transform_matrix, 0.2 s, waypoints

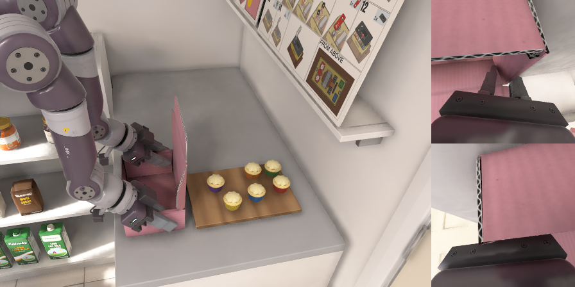R 493 -89 31, 69 -1 -72, 1 100 0, 13. L 507 115 52, 70 16 -70, 6 96 27, 29. Base. Camera 453 -610 683, 20 75 -63, 97 -23 4
right matrix: -0.723 0.014 0.690 0.493 0.007 1.000 -0.013 -0.089 -0.690 -0.005 -0.723 0.031; gripper: 0.013
left matrix: -0.714 0.056 0.698 0.507 0.230 0.960 0.159 0.115 -0.661 0.274 -0.699 0.052; gripper: 0.029
base: 0.000 0.000 0.000

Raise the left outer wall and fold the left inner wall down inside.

right matrix: -0.711 0.008 0.703 0.494 0.004 1.000 -0.008 -0.088 -0.703 -0.003 -0.711 0.029; gripper: 0.007
left matrix: -0.718 0.044 0.695 0.508 0.221 0.961 0.168 0.119 -0.660 0.274 -0.699 0.048; gripper: 0.021
